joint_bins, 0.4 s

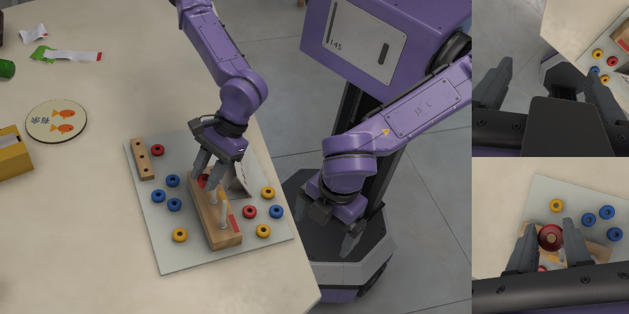R joints 97 25 82 97 -87 -90 -78, 582 -37 181, 50 0 -87, 1 -100 0, 33. L joints 147 18 19 88 -5 -79 41, 550 240 265, 0 0 -100, 0 -100 0, 94. Torso joints 702. Base. Camera 1068 460 1098, -49 -41 -77, -70 71 6

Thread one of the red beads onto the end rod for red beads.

130 104 123 112 132 127 144 62 128 128 128 128 128 128 128 255 128 128 128 128
